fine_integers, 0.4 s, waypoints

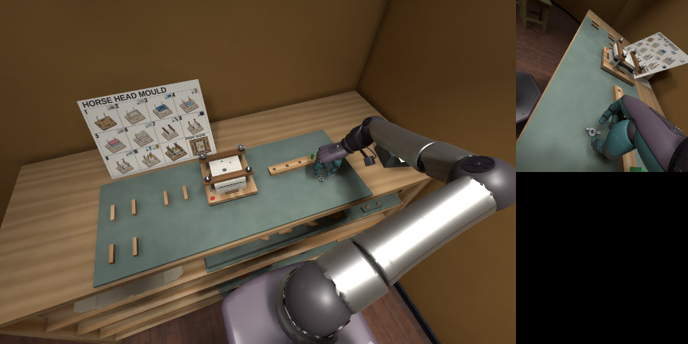R 449 -280 56, 0 0 -100, 33 94 0, 16, tips 15 25 125, 15 69 126, 6 44 74, -10 40 66, -21 39 60. Base. Camera 13 127 752, 59 -20 -78, -32 -95 0
44911,-28036,5603,5322,30957,-17,1581,1500,2534,12464,1519,6867,12589,606,4363,7403,-978,4029,6620,-2122,3887,5958,0,0,0

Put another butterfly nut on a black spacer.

44998,-27931,4371,1787,31364,30,1580,1517,2535,12465,1489,6847,12596,609,4370,7376,-990,4034,6539,-2098,3889,5972,3,-5,0
